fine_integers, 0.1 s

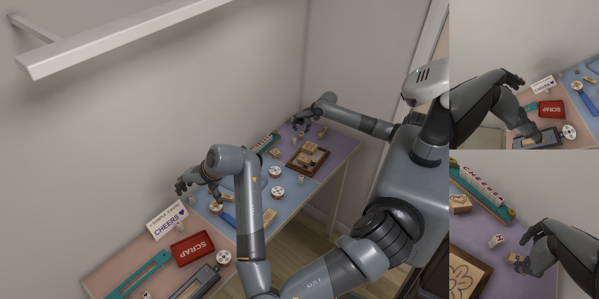R 551 -539 61, 1 0 -100, 100 -9 1, 21, tips 17 20 123, 26 72 125, 6 44 75, -13 40 67. L 555 244 361, 0 0 -100, -100 0 0, 96, tips 17 13 122, 29 -106 123, 6 -107 125, -18 -107 121. Base. Camera 108 711 1077, 45 -60 -66, -84 -54 -8
55088,-53865,6122,23194,21088,85,2117,1689,2030,12339,2582,7216,12485,560,4379,7538,-1310,4023,6690,55492,24376,36144,22211,-22216,-13,9600,1684,1265,12195,2906,-10597,12349,560,-10689,12459,-1799,-10702,12099,0,0,0

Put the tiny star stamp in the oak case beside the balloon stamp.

55018,-53861,5769,23197,21074,73,1974,1687,2236,12338,2578,7021,12483,560,4409,7494,-1312,4021,6674,55488,24394,36141,22210,-22216,-9,9600,1683,1261,12197,2906,-10595,12350,560,-10687,12460,-1799,-10704,12098,1,0,3
